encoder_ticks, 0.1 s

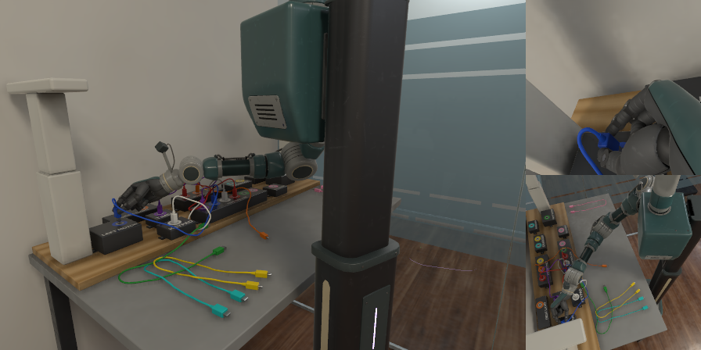R joints 40 4 -74 81 33 -27 82, 455 323 111, -28 82 -49, 96 27 -9, 5, tips 14 33 124, 16 61 125, 7 45 63, -10 42 57, -22 42 52. Torso joints 755. Base. Camera -465 428 402, 83 -51 -23, -53 -85 -1
2505,2090,1204,2968,2424,1737,2986,5,14,33,124,16,61,125,7,45,63,-10,42,57,-22,42,52,755,0,0,2048

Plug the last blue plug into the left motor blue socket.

2496,2087,1204,2951,2434,1760,2984,0,15,39,122,17,54,123,7,45,64,-10,43,56,-21,42,52,755,0,0,2048
